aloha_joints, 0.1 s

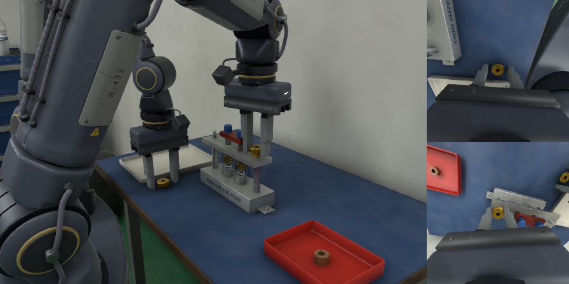R joints -18 26 15 94 -24 73 -170, 428 -64 121, 0 0 -100, -52 85 0, 27. L joints -63 18 -35 131 -10 45 -40, 282 91 19, 0 0 -100, -98 -22 0, 44. Torso joints 380. Base. Camera 130 -674 367, 31 89 -33, 94 -34 -3
[-1.106, 0.317, -0.603, 2.285, -0.182, 0.777, -0.698, 0.40, -0.311, 0.455, 0.258, 1.634, -0.426, 1.282, -2.969, 0.24, 0.380, 0.000, 0.000, 0.000]

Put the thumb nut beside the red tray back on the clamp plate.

[-1.097, 0.329, -0.600, 2.288, -0.178, 0.761, -0.704, 0.40, -0.312, 0.456, 0.259, 1.634, -0.425, 1.280, -2.968, 0.15, 0.380, 0.000, 0.000, 0.000]
